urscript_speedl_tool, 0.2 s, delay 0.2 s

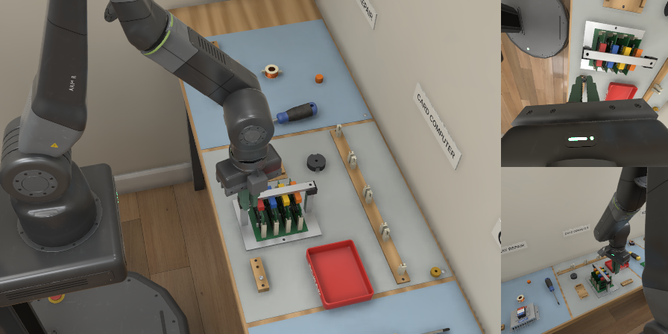R -1 979 719, 0 100 0, 89 0 45, 8. Base. Camera 1121, 0 77 63, 100 0 0

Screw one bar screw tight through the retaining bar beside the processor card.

speedl(in_tool([0.060, 0.028, 0.003, 0.00, -0.01, -0.51]), a=5)
rq_move(255)
set_base([0.000, 0.000, 0.00])
